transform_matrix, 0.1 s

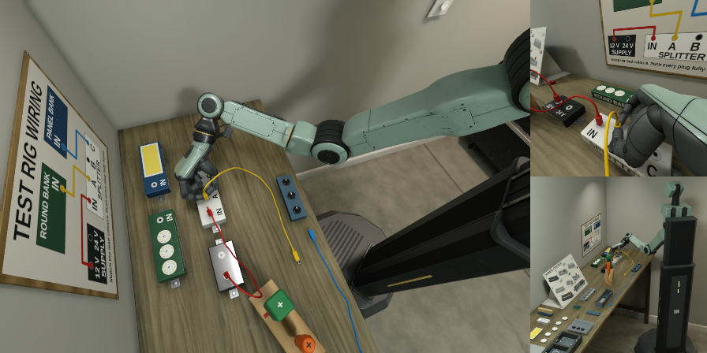R 541 391 48, -57 22 -79, 32 95 3, 1, tips 23 41 129, 24 68 131, 8 54 76, -14 52 67. Base. Camera 236 548 738, 27 -41 -87, -79 -62 5
matrix: -0.758 0.322 -0.568 0.541 0.236 0.946 0.222 0.391 0.608 0.034 -0.793 0.048; gripper: 0.001; thumb: 0.023 0.041 0.129; index: 0.024 0.068 0.131; middle: 0.008 0.054 0.076; ring: -0.014 0.052 0.067
base: 0.000 0.000 0.000

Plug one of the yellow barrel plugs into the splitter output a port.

matrix: -0.756 0.323 -0.569 0.540 0.238 0.946 0.221 0.391 0.609 0.032 -0.792 0.042; gripper: 0.000; thumb: 0.026 0.064 0.116; index: 0.030 0.047 0.117; ring: -0.014 0.052 0.068
